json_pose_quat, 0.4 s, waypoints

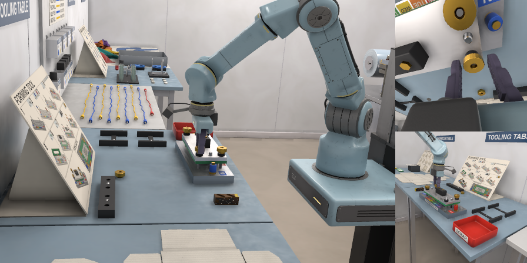R 509 37 88, 0 0 -100, 4 100 0, 35. Base. Camera 748 1255 480, -18 -94 -27, -98 17 7
{"arm": {"position": [0.509, 0.037, 0.088], "rotation": [0.001, -0.021, -1.000, -0.001], "gripper": 0.035}, "base": [0.000, 0.000, 0.000]}

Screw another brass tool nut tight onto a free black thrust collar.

{"arm": {"position": [0.523, 0.043, 0.088], "rotation": [0.001, 0.420, -0.908, 0.000]}}
